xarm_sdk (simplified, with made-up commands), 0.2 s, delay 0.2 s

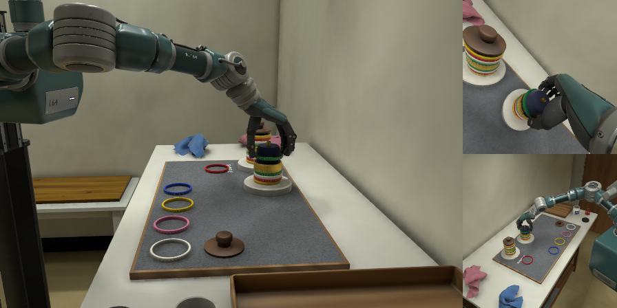R 647 43 112, 2 -1 -100, 85 52 1, 70, tips 15 6 125, 21 91 125, 4 91 125, -12 86 122, -28 88 109. Camera 760 -872 361, -21 94 -27, 98 22 0
arm.set_servo_cartesian([647.4, 43.3, 112.5, 179.4, 1.2, 121.6])
arm.set_gripper_position(621)
arm.move_thumb(14.7, 6.0, 124.7)
arm.move_index(21.3, 91.5, 125.4)
arm.move_middle(4.0, 90.7, 125.5)
arm.move_ring(-12.2, 85.9, 122.0)
arm.move_little(-27.5, 87.8, 109.1)

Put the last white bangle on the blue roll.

arm.set_servo_cartesian([637.3, 17.5, 179.5, 179.4, 1.2, 119.1])
arm.set_gripper_position(728)
arm.move_thumb(14.7, -1.0, 124.7)
arm.move_index(21.3, 96.5, 125.4)
arm.move_middle(4.0, 95.4, 125.5)
arm.move_ring(-12.2, 95.9, 122.0)
arm.move_little(-27.3, 95.1, 107.2)
